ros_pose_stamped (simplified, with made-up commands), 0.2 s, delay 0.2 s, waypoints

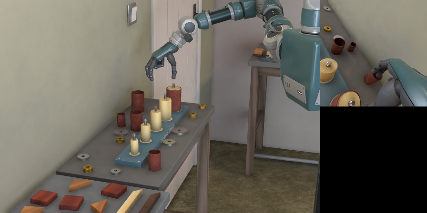R 376 -531 153, -1 1 -100, 100 -10 -1, 72, tips 14 3 124, 24 90 125, 6 90 125, -10 41 61, -21 39 55. Base. Camera 895 1415 752, -24 -91 -34, -97 25 0
pose: {position: {x: 0.3762, y: -0.5313, z: 0.1527}, orientation: {x: -0.741, y: -0.671, z: -0.001, w: 0.005}}
gripper: {position: 0.0725}
thumb: {thumb_x: 0.0145, thumb_y: 0.0026, thumb_z: 0.1242}
index: {index_x: 0.0239, index_y: 0.0902, index_z: 0.1252}
middle: {middle_x: 0.0064, middle_y: 0.0899, middle_z: 0.1253}
ring: {ring_x: -0.0098, ring_y: 0.0409, ring_z: 0.0606}
little: {little_x: -0.0215, little_y: 0.0394, little_z: 0.0547}
base: {forward: 0.0000, left: 0.0000, turn_left: 0.000}

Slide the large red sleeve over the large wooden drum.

pose: {position: {x: 0.4569, y: -0.5784, z: 0.1177}, orientation: {x: -0.741, y: -0.671, z: -0.002, w: 0.000}}
gripper: {position: 0.0736}
thumb: {thumb_x: 0.0145, thumb_y: 0.0027, thumb_z: 0.1242}
index: {index_x: 0.0240, index_y: 0.0906, index_z: 0.1252}
middle: {middle_x: 0.0063, middle_y: 0.0903, middle_z: 0.1253}
ring: {ring_x: -0.0099, ring_y: 0.0389, ring_z: 0.0636}
little: {little_x: -0.0215, little_y: 0.0404, little_z: 0.0577}
base: {forward: 0.0003, left: 0.0000, turn_left: 0.001}
